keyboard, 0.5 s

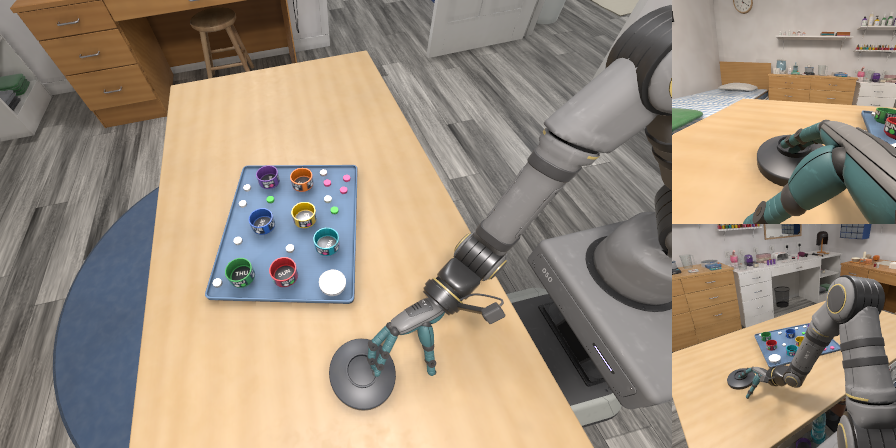R 73 579 131, -12 68 -72, -99 -17 1, 79, tips 13 -6 105, 20 85 106, 6 86 105. Base. Camera 606, -5 81 59, 100 6 0

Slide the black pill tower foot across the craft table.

> a8 r48 s1 x6 middle 2 19 4
